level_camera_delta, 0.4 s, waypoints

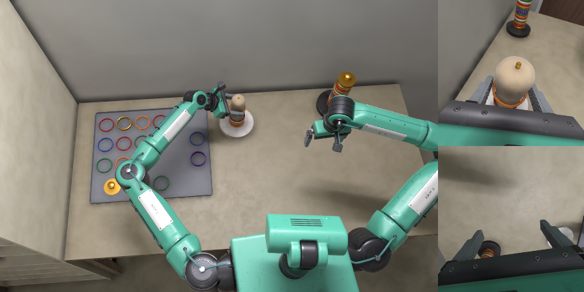R 359 1210 566, 0 100 0, -99 0 -15, 110. L 74 1362 793, 79 58 20, 24 1 -97, 67. Base. Camera 2281, 0 91 41, 100 0 0

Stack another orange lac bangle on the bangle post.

R500500500 L501554500500500500489 B500500500
